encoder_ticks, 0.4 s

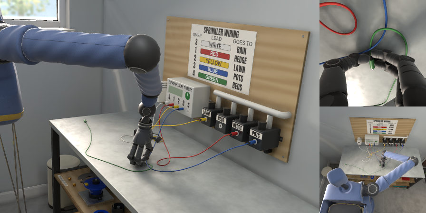R joints 98 57 -124 115 -61 -3 -63, 619 -367 883, -3 7 -100, -89 -46 0, 7, tips 0 -19 158, 15 5 159, -15 15 160. Torso joints 807. Base. Camera -160 -1661 1583, 53 80 -27, 84 -54 6
3163,2700,636,3353,1352,2008,1333,7,0,-19,158,15,5,159,-15,15,160,807,0,0,2048

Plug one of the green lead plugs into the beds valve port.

3161,2700,636,3352,1356,2008,1330,0,0,1,147,15,-7,151,-15,-1,152,807,0,0,2048
